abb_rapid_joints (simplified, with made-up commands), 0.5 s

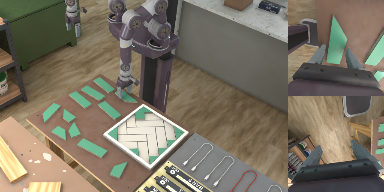R joints 39 17 19 127 0 17 -39, 281 -369 215, 1 -1 -100, 0 100 -1, 94. L joints -9 12 87 81 -32 0 -48, 278 154 28, 0 0 -100, 100 2 0, 66. Torso joints 823. Base. Camera 1296 1315 1382, -54 -52 -66, -73 68 6
T_ROB_R: MoveAbsJ [39.3,17.0,18.8,126.6,-0.2,17.1,-39.1], v10, fine, tool0;
T_ROB_R: g_MoveTo 94.0;
T_ROB_L: MoveAbsJ [-9.0,12.3,86.8,80.9,-32.0,0.1,-47.7], v10, fine, tool0;
T_ROB_L: g_MoveTo 65.9;
Set_torso [822.8];
Set_base [0.0,0.0,0.0];

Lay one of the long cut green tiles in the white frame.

T_ROB_L: MoveAbsJ [-8.9,13.0,89.3,77.5,-32.0,0.1,-47.6], v30, fine, tool0;
